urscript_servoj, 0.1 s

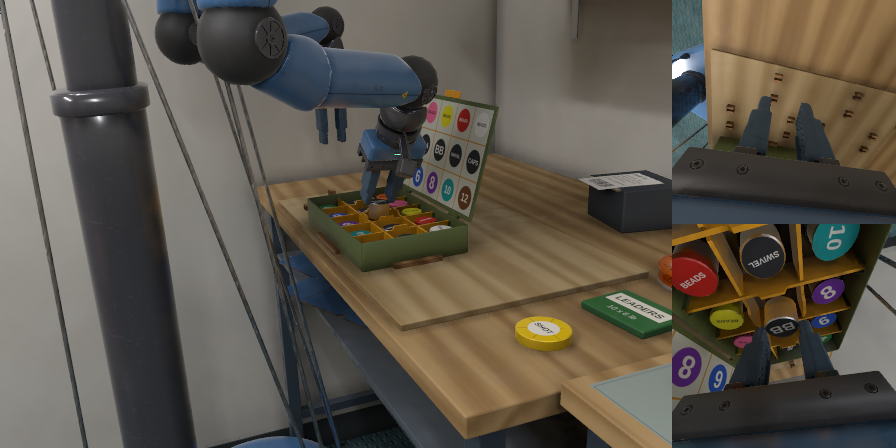R joints -30 -12 95 29 -73 -66, 295 29 85, -8 50 -86, -100 -2 8, 34. L joints 26 -16 112 0 -96 -112, 309 325 136, 0 0 -100, 100 6 0, 29. Torso joints 837. Base. Camera -80 -958 376, 27 91 -31, 95 -31 -6
servoj([-0.5227, -0.2177, 1.6510, 0.5136, -1.2674, -1.1595]) # right
rq_move(163) # right
servoj([0.4453, -0.2837, 1.9610, 0.0002, -1.6776, -1.9564]) # left
rq_move(175) # left
set_torso([0.837])
set_base([0.000, 0.000, 0.0000])

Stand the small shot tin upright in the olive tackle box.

servoj([-0.5231, -0.2112, 1.6155, 0.5184, -1.2420, -1.1745]) # right
rq_move(254) # right
